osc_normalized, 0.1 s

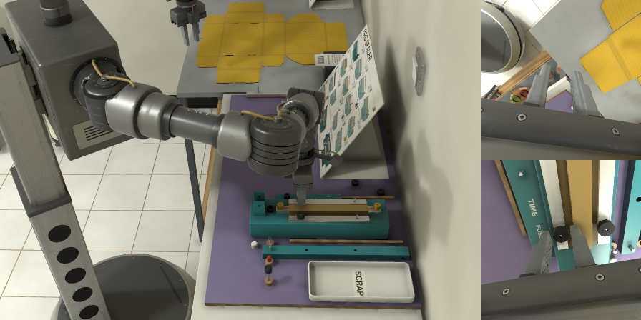R 458 -413 897, 0 0 -100, -47 -88 0, 26. L 510 340 985, 0 0 -100, 99 11 0, 28. Base. Camera -154 -1331 1973, 33 68 -65, 88 -48 -6

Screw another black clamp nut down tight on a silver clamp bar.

[0.014, -0.002, 0.051, 0.004, 0.009, 0.069, 0.52, 0.000, 0.000, 0.000, 0.000, 0.000, 0.000, 0.48, 0.000, 0.000, 0.000]
